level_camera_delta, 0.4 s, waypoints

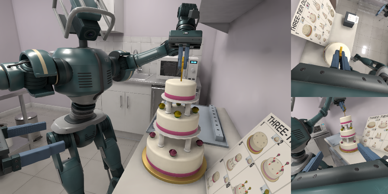R -211 199 316, 69 9 72, 72 0 -69, 110. L 129 56 554, -10 86 -50, -97 1 22, 6. Base. Camera 438, 1 30 95, 100 -4 0

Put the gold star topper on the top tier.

R500499500 L500520500501501500495 B500500500
